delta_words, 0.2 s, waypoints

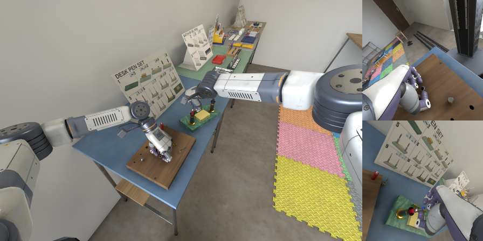R 60 444 559, 14 98 17, -53 -7 85, 10, tips 18 29 107, 17 65 108, 6 43 74, -10 41 66, -22 39 60. L -86 545 342, -4 100 -6, -84 0 55, 13, tips 18 -27 106, 18 -66 108, 7 -44 74, -10 -40 66, -21 -39 59. Head 12 44. Camera 1347, 0 69 72, 100 0 0

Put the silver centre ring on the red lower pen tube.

R right 0 tipleft 1 open 1t500500500i500500500m500500500r500500500l500500500 L right 0 open 1t500498500i500503500m500501499r500500500l500500500 E497500
